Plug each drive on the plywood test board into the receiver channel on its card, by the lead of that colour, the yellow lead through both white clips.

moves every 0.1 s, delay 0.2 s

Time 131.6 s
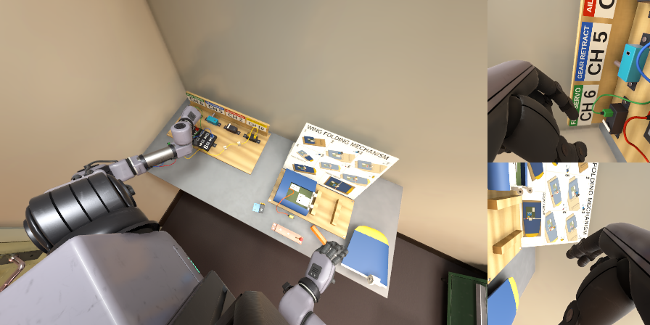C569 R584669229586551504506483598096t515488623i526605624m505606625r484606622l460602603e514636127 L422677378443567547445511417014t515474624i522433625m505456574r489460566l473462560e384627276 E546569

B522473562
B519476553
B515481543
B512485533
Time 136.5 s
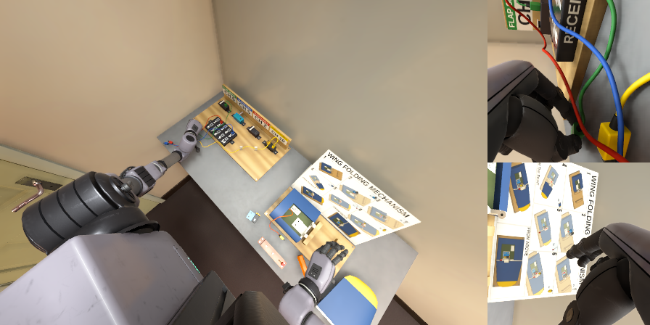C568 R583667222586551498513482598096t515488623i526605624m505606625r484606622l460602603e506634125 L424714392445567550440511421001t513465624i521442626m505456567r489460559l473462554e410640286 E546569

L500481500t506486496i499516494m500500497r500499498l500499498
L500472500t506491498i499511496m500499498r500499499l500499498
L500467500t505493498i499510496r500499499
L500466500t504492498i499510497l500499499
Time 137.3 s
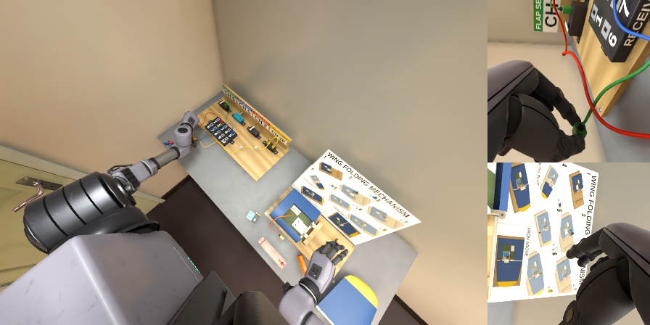C568 R583667222586551498513483598096t515488623i526605624m505606625r484606622l460602603e506634125 L424696392446567550440511421003t515467625i521442626m505455563r488457556l472460551e398634284 E546569

Li499509497
hold
hold
hold
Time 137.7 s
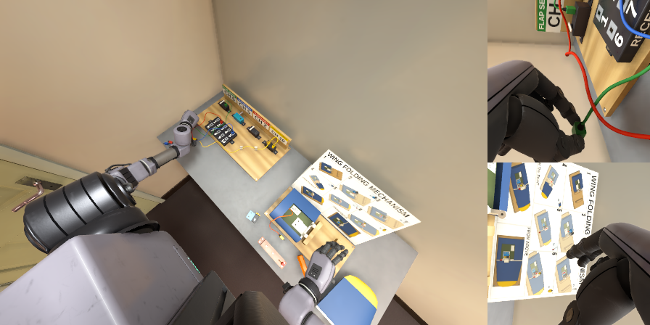C568 R583667222586551498513483598096t515488623i526605624m505606625r484606622l460602603e506634125 L424696392445567550440511421003t515466624i521442626m505455563r488457556l472460551e398634284 E546569

B498503497
B491510489
B482521476
B472533464
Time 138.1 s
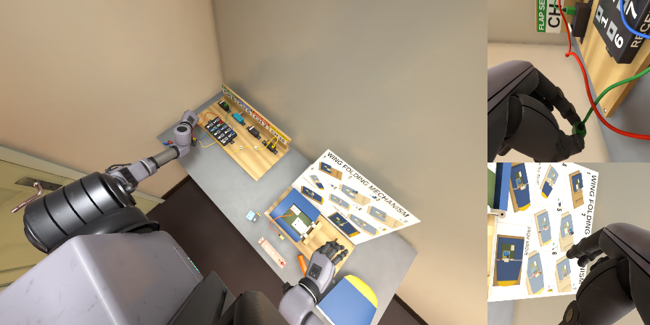C568 R581667220586551496514482597096t515488623i526605624m505606625r484606622l460602603e504634125 L425696393446567551439511422003t515466624i521442626m505455563r488457556l472460551e397634285 E546569

B465542455
B462547450
B461548448
B462547448
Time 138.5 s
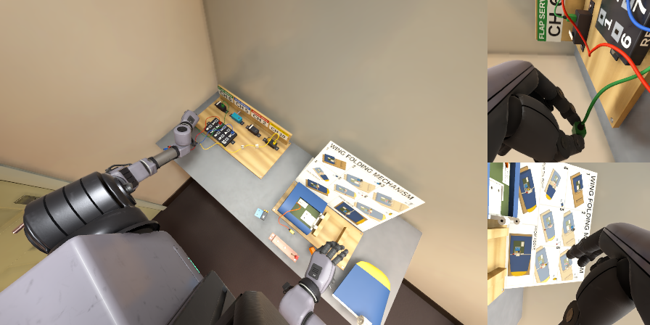C568 R574666217586551494517483597096t515488623i526605624m505606625r484606622l460602603e493633123 L421695393447567552437511423003t515466624i521442626m505455563r488457556l472460551e391633287 E546569

B464543452
B471535461
B479525472
B489514485
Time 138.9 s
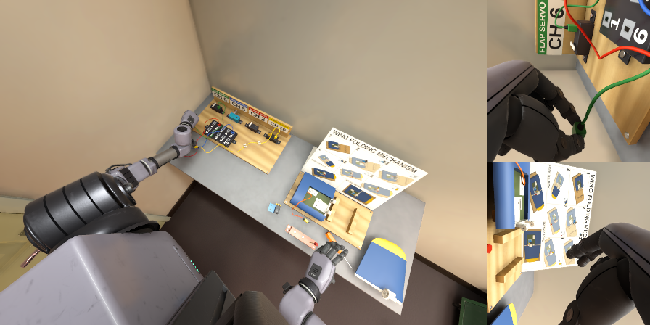C569 R575667216586551495516482597096t515488623i526605624m505606625r484606622l460602603e496634122 L421695391447567552438511423003t515466624i521442626m505455563r488457556l472460551e393634285 E546569

hold
hold
hold
hold
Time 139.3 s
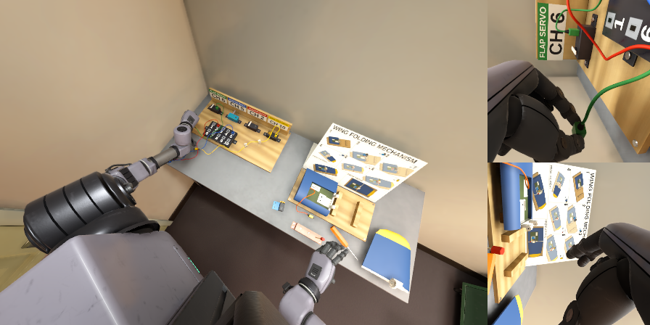C569 R583665217586551497514482597096t515488623i526605624m505606625r484606622l460602603e505632121 L425693388446567551439511421003t515466624i521442626m505455563r488457556l472460551e398632281 E546569

hold
hold
L501499500498499497500t501491498
L503498501496498493500
L506496502492496487500
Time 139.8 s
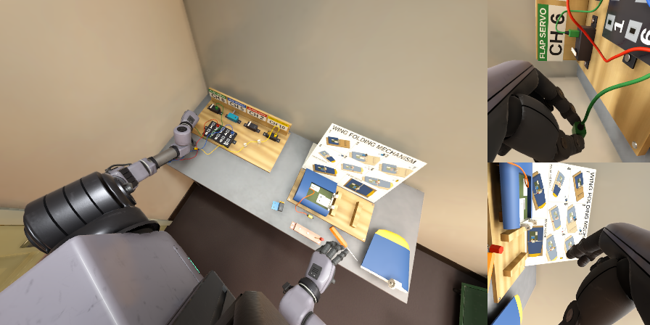C569 R582665217586551497514483597096t515488623i526605624m505606625r484606622l460602603e504632121 L425693388446567551439511421003t515466624i521442626m505455563r488457556l472460551e398631281 E546569

L508495502488494481500
L509494502485493477500
L509494501484492475500
L510495501484492474500t503490497i499511496
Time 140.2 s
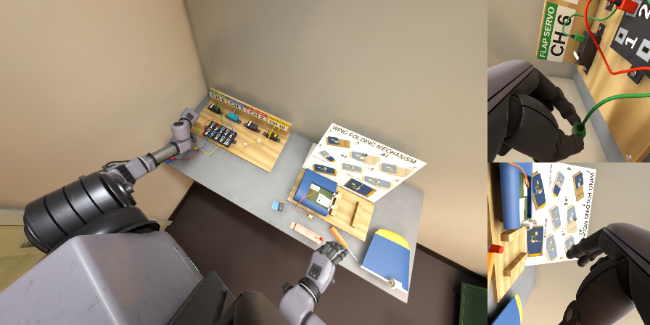C569 R582665217586551497514483597096t515488623i526605624m505606625r484606622l460602603e504632121 L429692389463586535449512415003t514466625i521442626m505455563r488457556l472460551e394627285 E546569

L510495502484492474500t503488496i499513495
L510497502483492475500t504487496i499514495
L510498502483492474500t504485495i499516494
L509500502483491474500t504484495i499517493
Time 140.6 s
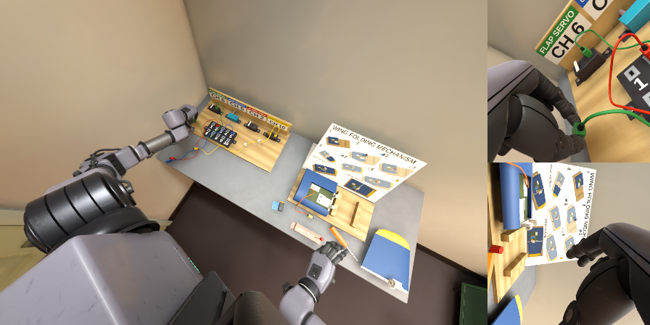C569 R582665217586551497514483597096t515488623i526605624m505606625r484606622l460602603e504632121 L434691388494599511462508408002t514466624i521442626m505455563r488457556l472460551e390619293 E546569

L509502501483491473500t504482494i499519492r500500499
L509504501483492474500
L509504501484492474500
L509504501484492476500
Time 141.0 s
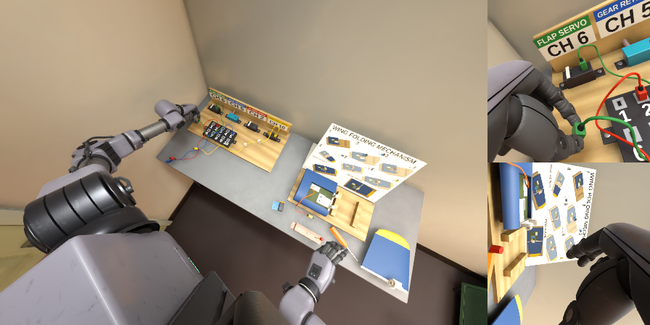C569 R582665217586551497514483597096t515488623i526605624m505606625r484606622l460602603e504632121 L439691388526596491473498404002t514466624i521443626m505455563r488457556l472460551e391614299 E546569

L509503501486493478500
L508502500489495483500
L505502500493497488500t504484495i499516494
L502501500496498494500t504486495i499514494m500499499
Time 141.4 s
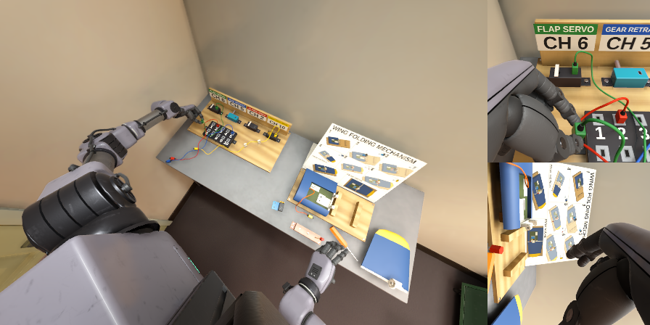C569 R582665217586551497514483597096t515488623i526605624m505606625r484606622l460602603e504632121 L443692388557579477481486403002t514466624i521443626m505455563r488457555l472460551e396614305 E546569

Lt503491498i499509497
L500500499
Lm500501501r500500501
Lt503491497
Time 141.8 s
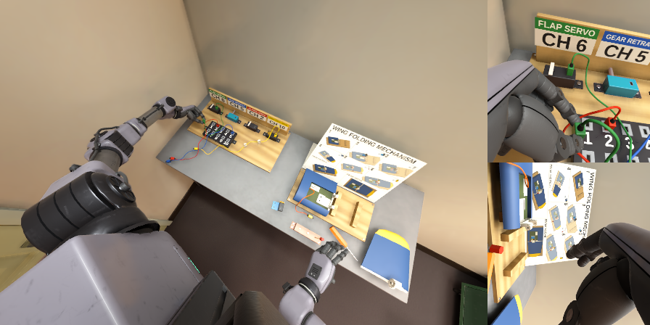C569 R582665217586551497514483597096t515488623i526605624m505606625r484606622l460602603e504632121 L444692388563573475482482403003t514466625i521442626m505454562r488457555l472460551e398615305 E546569

hold
L501501499501501500500
L505504497501503499500
L510508494502505497500
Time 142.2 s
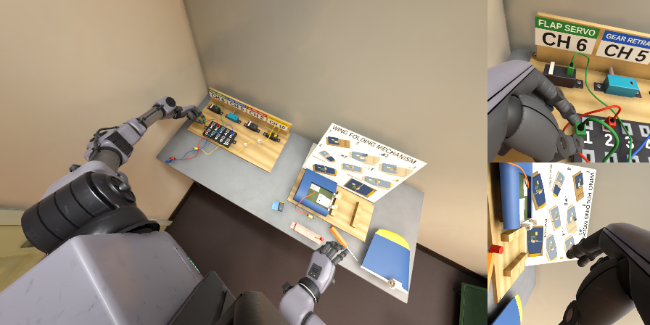C569 R582665217586551497514483597096t515488623i526605624m505606625r484606622l460602603e504632121 L444693388563574475481483403003t515466624i521442626m505456563r488457556l472460551e398615305 E546569

L515514491503507496500
L515517490504508496500
L510517491503506497500
L502513495501504498500
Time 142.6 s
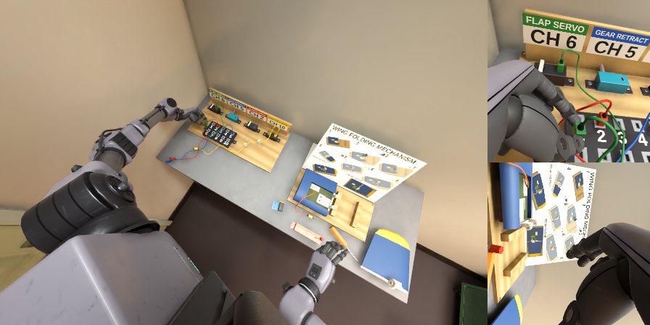C569 R582665217586551497514483597096t515488623i526605624m505606625r484606622l460602603e504632121 L449697385564572472473487405003t515466624i521442626m505456563r488457556l472460551e403619306 E546569

L497507497
L496503499
hold
hold
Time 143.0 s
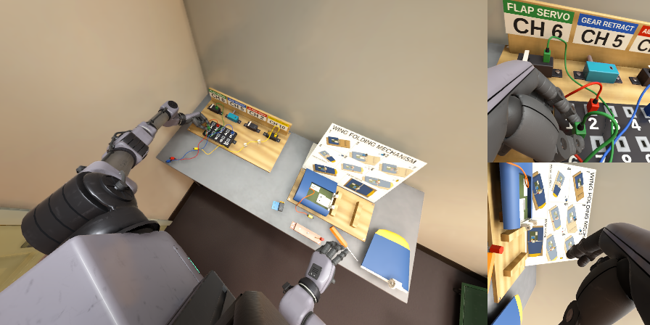C569 R583665217586551497514483597096t515488623i526605624m505606625r484606622l460602603e504632121 L450701383564570470468489406003t515466624i521442626m505456563r488457556l472460551e408620307 E546569

Lt501491498
hold
L500500500501500501500
L500501499503500502500
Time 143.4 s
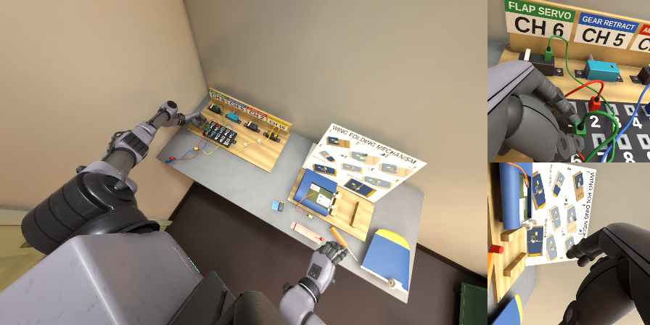C569 R582665217586551497514483597096t515488623i526605624m505606625r484606622l460602603e504632121 L449701383564571470468489406003t514466624i521442626m505456563r488457556l472460551e408620307 E546569

L500503498504500503500
L499504498503500502500
L500505499
L500505499
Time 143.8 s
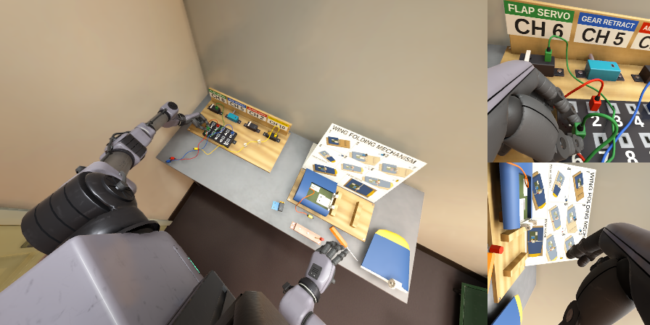C569 R582665217586551497514483597096t515488623i526605624m505606625r484606622l460602603e504632121 L449702382562574473469492405002t514466625i521442626m505456563r488457556l472460551e405621305 E546569

L501506498501500499500t502490497i499511496
L501507498t502488497i499512496
L501508498t502486496i499514495
L501508497t502485495i499515494m500499499
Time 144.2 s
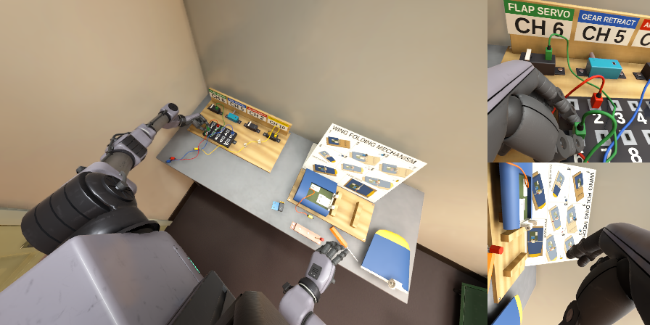C569 R582665217586551497514482597096t515488623i526605624m505606625r484606622l460602603e504632121 L449703382563574474469494405002t515466625i521442626m505456563r488457556l472460551e407621306 E546569

L502509496501500500500t502483494i499517493
L502510496t502481494i499519492r500500499
L501510496
L502510496500500500500
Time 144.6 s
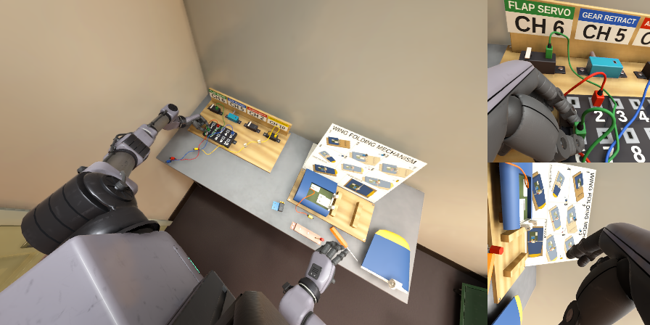C569 R582665217586551497514482597096t515488623i526605624m505606625r484606622l460602603e504632121 L449705382563573475469495405003t515467624i521443626m505455563r488457556l472460551e409622306 E546569

hold
L502509495
hold
hold
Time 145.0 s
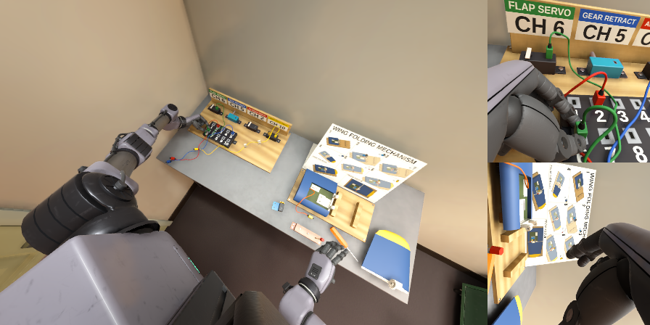C569 R582665217586551497514482597096t515488623i526605624m505606625r484606622l460602603e504632121 L449705383563573475468495405003t517467625i521444626m505455562r488457555l472460551e410622307 E546569

hold
L502506495
L502503496500499501500
L501500497499499501500
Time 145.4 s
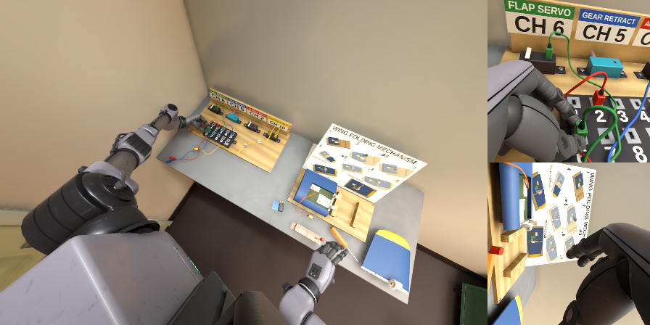C569 R582665217586551497514482597096t515488623i526605624m505606625r484606622l460602603e504632121 L449705383563573475468495405003t516467625i521443626m505455562r488457555l472460551e409622307 E546569

L501498498499500501500
hold
hold
hold
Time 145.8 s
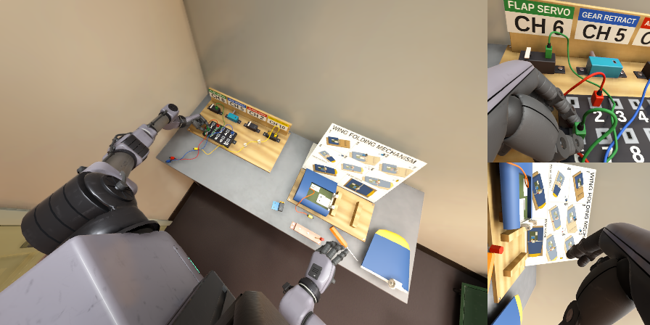C569 R582665217586551497514483597096t515488623i526605624m505606625r484606622l460602603e504632121 L449704382562574474469493405002t514466624i521443626m505455562r488457555l472460551e407622306 E546569

hold
hold
hold
hold
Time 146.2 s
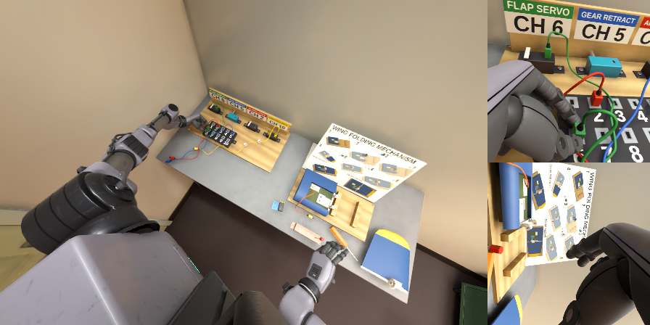C569 R582665217586551497514483597096t515488623i526605624m505606625r484606622l460602603e504632121 L449704382562574474469493405002t513466624i521443626m505455562r488457555l472460551e407622306 E546569

hold
hold
hold
hold
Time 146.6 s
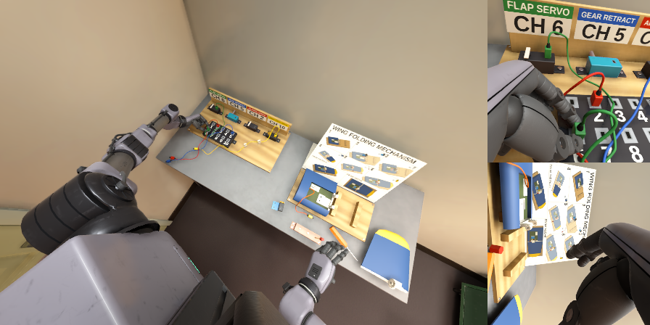C569 R582665217586551497514483597096t515488623i526605624m505606625r484606622l460602603e504632121 L449704382562574474469493405002t513466624i521443626m505455562r488457555l472460551e407622306 E546569

hold
hold
hold
hold
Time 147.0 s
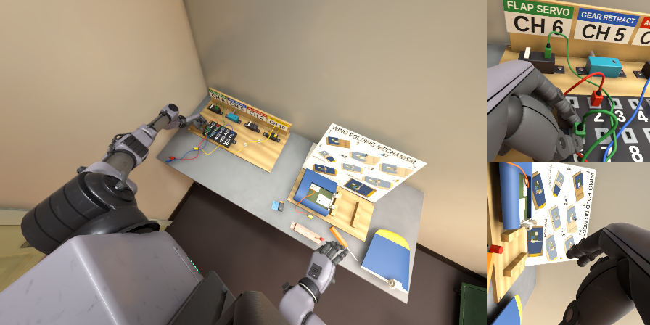C569 R582665217586551497514483597096t515488623i526605624m505606625r484606622l460602603e504632121 L449704382562574474469493405002t513466624i521443626m505455562r488457555l472460551e407622306 E546569

hold
Lt503483495i499517493m500501501r500500501
Lt502493497i499507496m500501505r500502505l500501503
Lt502504499i501495499m500501508r500503507l501503506
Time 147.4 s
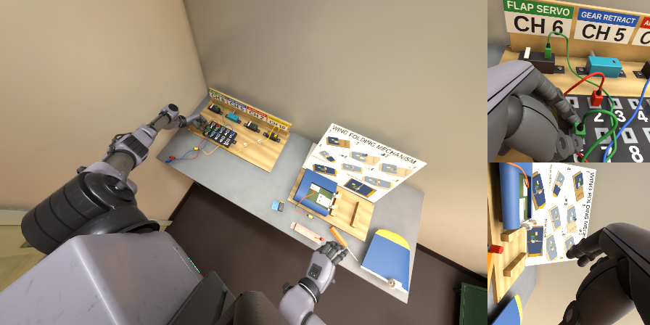C569 R582665217586551497514483597096t515488623i526605624m505606625r484606622l460602603e504632121 L449704382562574474469493405002t513466625i521443626m505455563r488457556l472460551e407622306 E546569

Lt502508500i501491500m500499508r500501506l500501505
Lt502509500i501491500m500500506r500501506l500501505
Lm500501505l500500503
Lt500502500i500498500m500501503
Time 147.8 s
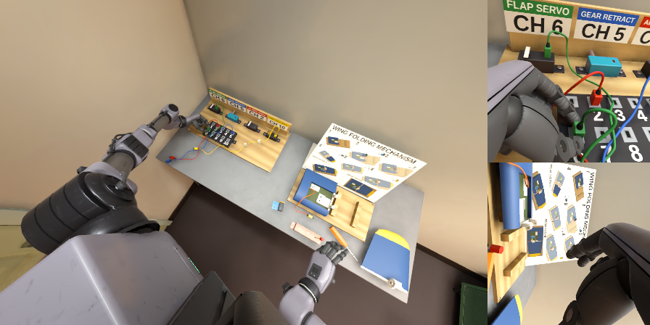C569 R582665217586551497514483597096t515488623i526605624m505606625r484606622l460602603e504632121 L449704382562574474469493405009t515470624i522436626m505455571r489459562l473462556e407622306 E546569

Lr500500501l500500501
L500499500i500501500
hold
L498495501
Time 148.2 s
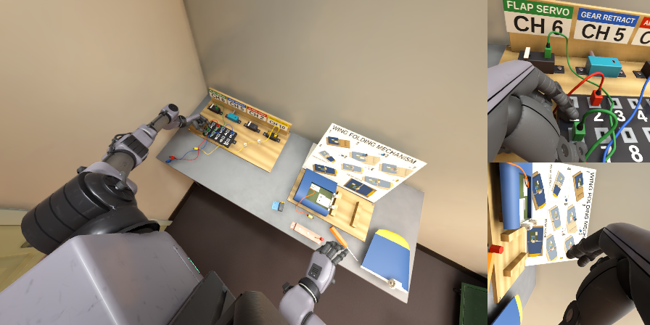C569 R582665217586551497514483597096t515488623i526605624m505606625r484606622l460602603e504632121 L449704382562574474468493405015t516474624i522433626m505456574r489460566l473462559e407621306 E546569

L496489502
L493483502500499502500
L489480501501499504500
L486480498502499508500
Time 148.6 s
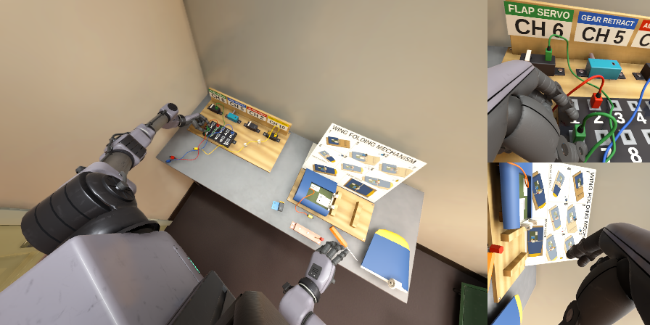C569 R582665217586551497514483597096t515488623i526605624m505606625r484606622l460602603e504632121 L448701383562574474469493405014t516474624i522433626m505456574r489460566l473462559e402619305 E546569

L483485494503498512500
L483489490503497515500
L482492488504497516500
L483493489505497517500
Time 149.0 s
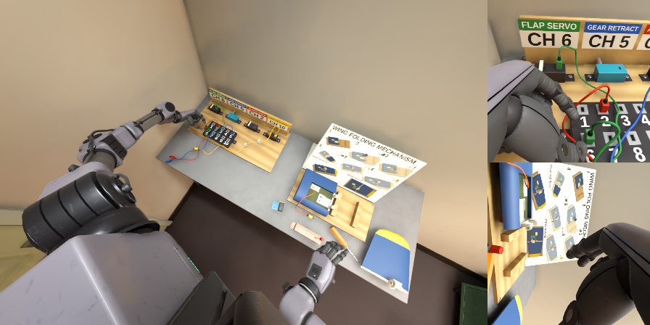C569 R582665217586551497514482597096t515488623i526605624m505606625r484606622l460602603e504632121 L441694381552583478472492404014t516474624i522433626m505456574r489460566l473462559e389610301 E546569

L483495488505497517500
L483497488505496517500
L483500489505496517500
L482503489505496517500
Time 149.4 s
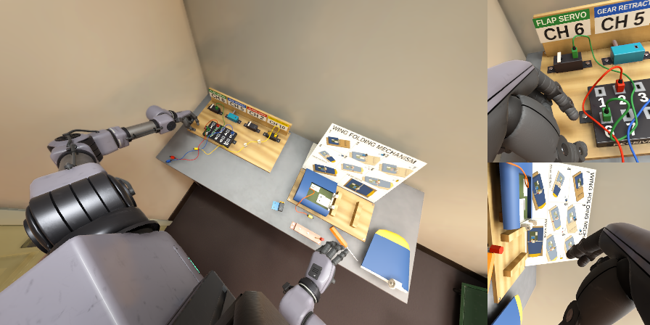C569 R582665217586551497514483597096t515488623i526605624m505606625r484606622l460602603e504632121 L432692376528595486479492403014t515474624i522433626m505456574r489460566l473462559e380604296 E546569

L482505489505497517500
L481505489505497517500
L482505489505496518500
L481506489505496518500
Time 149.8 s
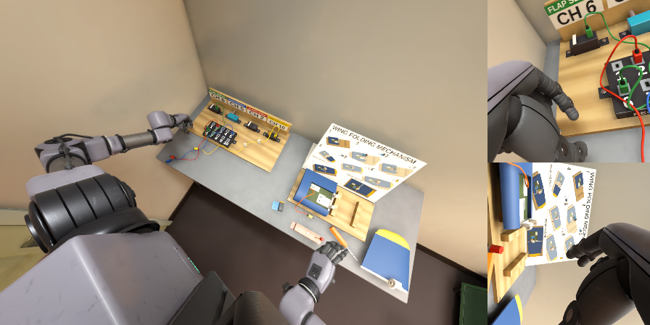C569 R582665217586551497514483597096t515488623i526605624m505606625r484606622l460602603e504632121 L425693372508599493484495401014t515474624i522433626m505456574r489460566l473462559e377604291 E546569

L482506489505497518500
L482507489504497518500
L482507488504497518500
L482507488504497518500
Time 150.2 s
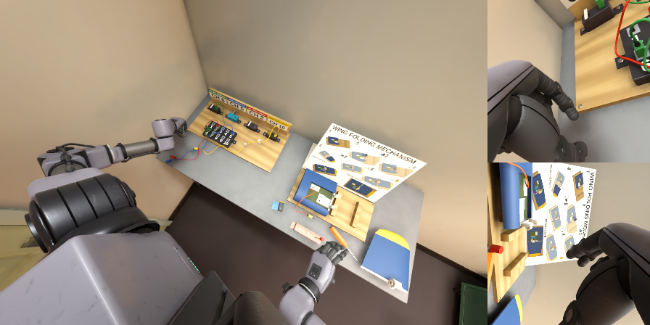C569 R582665217586551497514483597096t515488623i526605624m505606625r484606622l460602603e504632121 L415696368480598501491499400014t515474624i522433626m505456574r489460566l473462559e378610285 E546569

L481507489505497518500
L482507489505496518500
L482507489505496517500
L483507489504497517500
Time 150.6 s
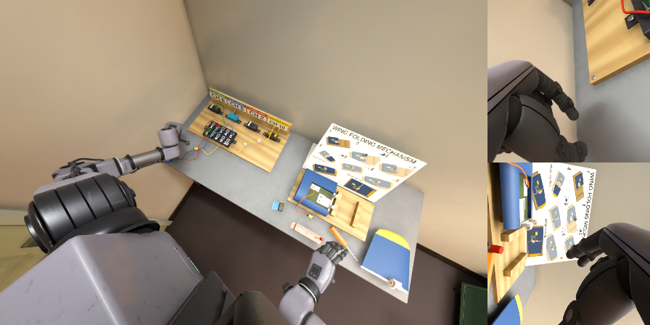C569 R582665217586551497514483597096t515488623i526605624m505606625r484606622l460602603e504632121 L407698363456590505496504400014t515474624i522433626m505456574r489460566l473462559e382620277 E546569

L483506490504497516500
L487505492503498513500
L491504495502499509500
L495502497501499505500
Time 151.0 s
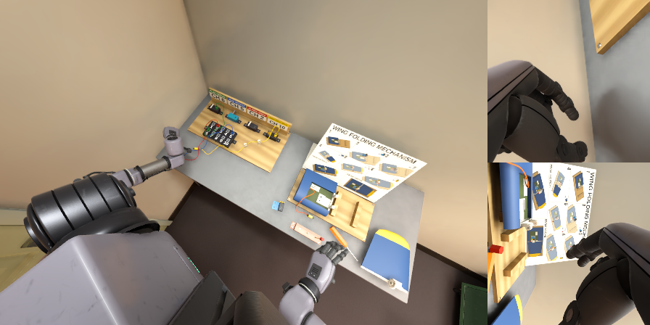C569 R583665217586551497514483597096t515488623i526605624m505606625r484606622l460602603e504632121 L400700359439579508498508400014t515474624i522433626m505456574r489460566l473462559e388628271 E546569

L498501499501499502500
hold
hold
hold
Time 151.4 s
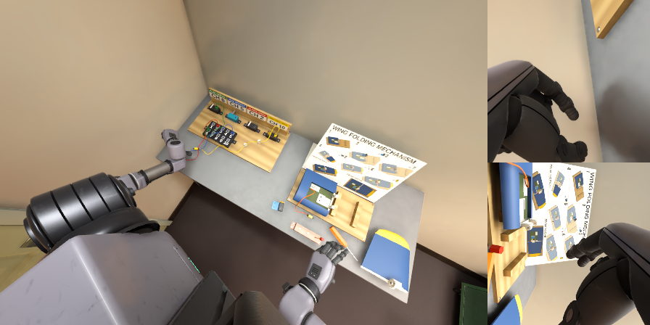C569 R582665217586551497514483597096t515488623i526605624m505606625r484606622l460602603e504632121 L398701358434574508499510401014t515474624i522433626m505456574r489460566l473462559e389629269 E546569

hold
B504496504
B512488513
B522478526
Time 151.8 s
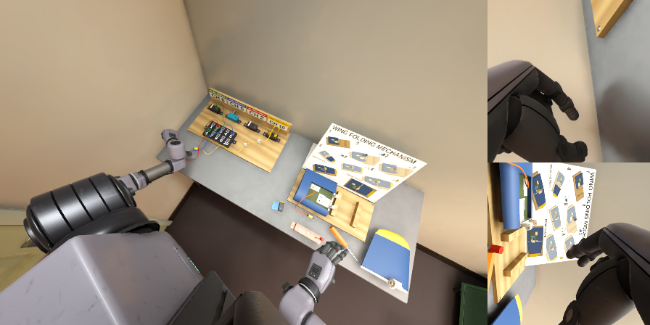C569 R582665217586551497514483597096t515488623i526605624m505606625r484606622l460602603e505632121 L398701358434574508499510401014t515474624i522433626m505456574r489460566l473462559e390629269 E546569

B532468537
B539461545
B544457550
B544457551
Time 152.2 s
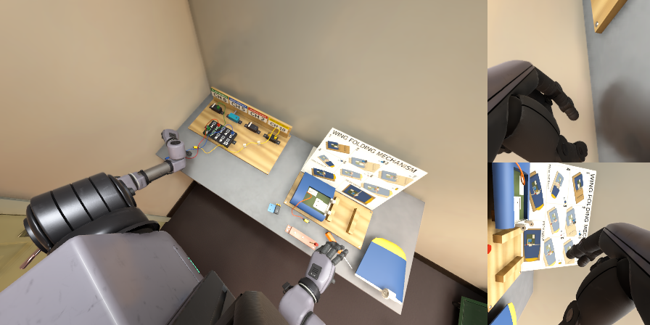C569 R588667224586551501509483598096t515488623i526605624m505606625r484606622l460602603e515634124 L396703355433574504505510401014t515474624i522433626m505456574r489460566l473462559e392631266 E546569

B543458549
B538462544
B532469537
B521479525
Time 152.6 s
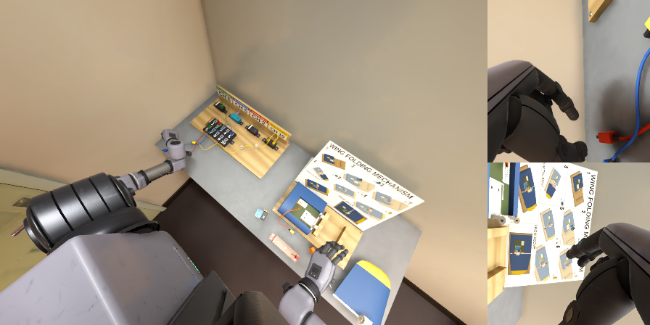C568 R588666226586551501509483598096t515488623i526605624m505606625r484606622l460602603e515633126 L396702357434575504505510401014t515474624i522433626m505456574r489460566l473462559e392631268 E546569

B511489514
hold
hold
hold
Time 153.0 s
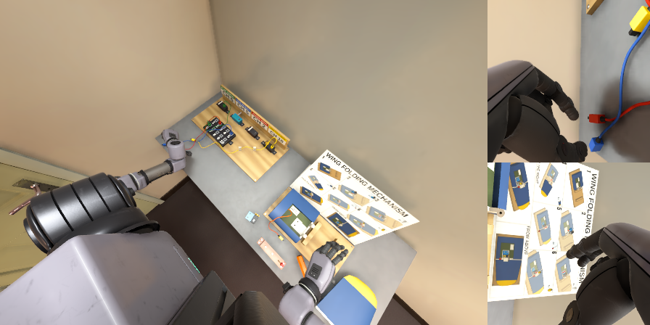C569 R580668221586551497514483598096t515488623i526605624m505606625r484606622l460602603e501635124 L395705361434574508499510401014t515474624i522433626m505456574r489460566l473462559e386633273 E546569

hold
hold
hold
L497502501500499500500
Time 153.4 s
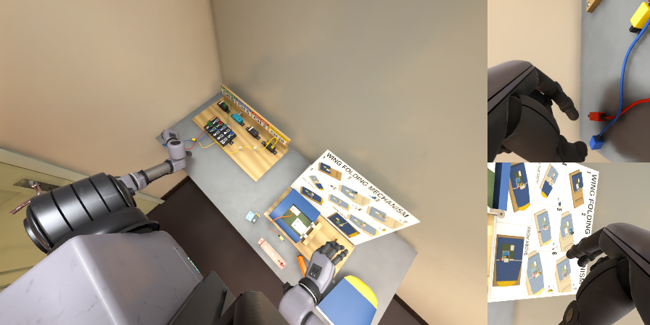C569 R579668220586551497514483597096t515488623i526605624m505606625r484606622l460602603e501635124 L395705362434574508499510401014t515474624i522433626m505456574r489460566l473462559e386633273 E546569

L493505502500498500500
L486510503500496500500
L482514504500495500500
L481518505500494500500
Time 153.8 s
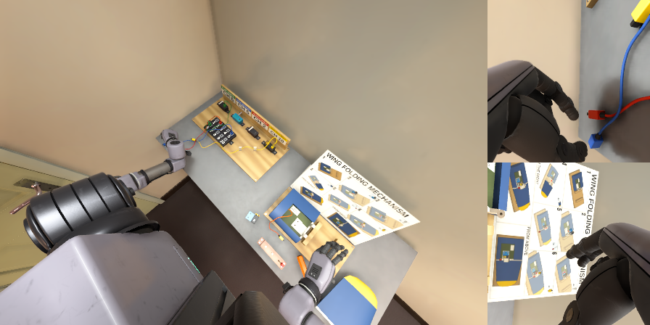C569 R579668220586551497514483597096t515488623i526605624m505606625r484606622l460602603e501635124 L392707363433574506502510401014t515474624i522433626m505456574r489460566l473462559e387634274 E546569

L483519504500495500500
L488516503500497500500
L493511501
L498507500
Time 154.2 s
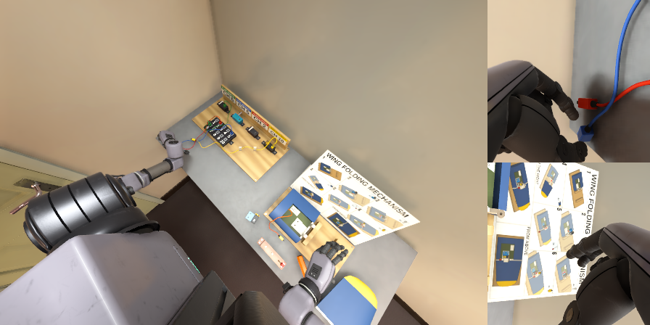C569 R579668220586551497514483597096t515488623i526605624m505606625r484606622l460602603e501635124 L385714364433574501509510401014t515474624i522433626m505456574r489460566l473462559e391636276 E546569

L500503500
L500501500
hold
hold
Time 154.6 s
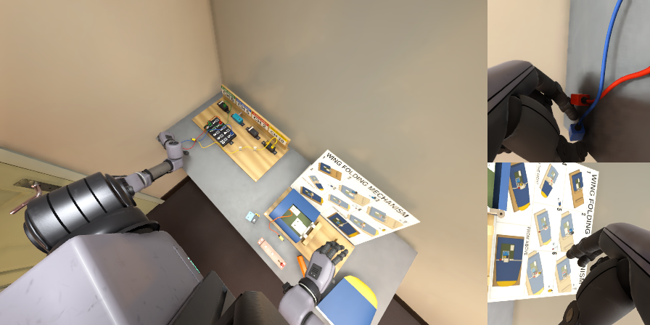C569 R579669220586551497514483597096t515488623i526605624m505606625r484606622l460602603e501635124 L384716364433574502509510401014t515474624i522434626m505456574r489460566l473462559e392637276 E546569

Lt500497500i500503500
Lt500496500i500505500
hold
Lt499496500i499506500
Li499506500
Lt500497500i500507499
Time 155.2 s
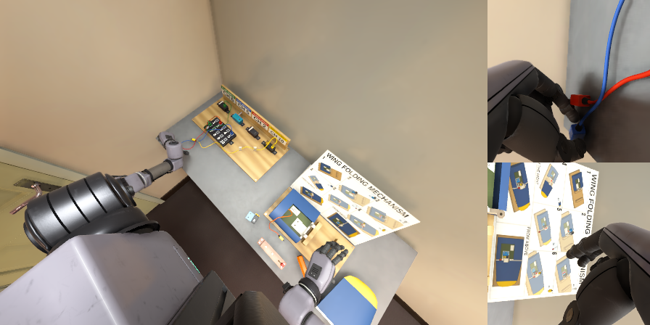C569 R579669220586551497514483597096t515488623i526605624m505606625r484606622l460602603e501635124 L384716364433574502509510401008t515470624i522437626m505456574r489460566l473462559e392637276 E546569

Lt500496500i499508499
Li499507499
Lt500496500i500504500
Lt501497499i500505498m500500499
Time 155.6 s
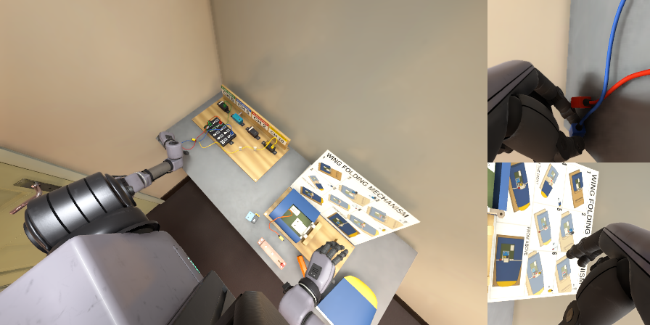C569 R579668220586551497514482597096t515488623i526605624m505606625r484606622l460602603e501635124 L384715364433574502509510401002t515467624i521443626m505456574r489460566l473462559e392637276 E546569

Lt501490497i499511495m500500497r500500498l500500498
Lt502485494i498517492r500500497
Lt502484494m500500497l500500497
Lt503484495i498517493m500500497r500500497
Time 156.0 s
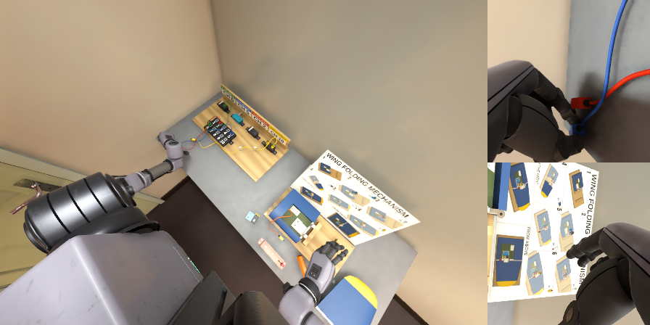C569 R579669220586551497514483597096t515488623i526605624m505606625r484606622l460602603e501635124 L384716364433574502509510401000t514465624i521445625m505456572r489460564l473462558e392637276 E546569

Lm500500497r500500497l500500498
Lt505485495m500500497l500500498
Lm500500497r500500497l500500498
hold
